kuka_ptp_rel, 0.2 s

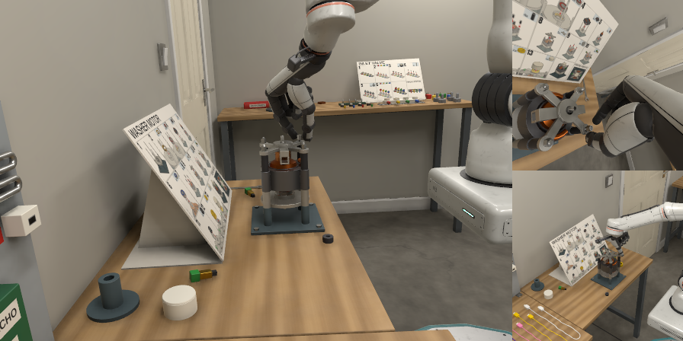R joints -12 -1 120 -68 74 54, 510 -56 996, -23 -24 -94, 70 -71 1, 7, tips 21 46 177, 22 86 178, 9 62 105, -14 57 94, -30 55 85. Torso joints 470. Base. Camera 599 871 1165, 2 -96 -27, -100 0 -6

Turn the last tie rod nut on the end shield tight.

PTP_REL {A1 -1.05, A2 3.18, A3 -3.56, A4 -0.06, A5 1.15, A6 -0.02}
GRIP(6.4)
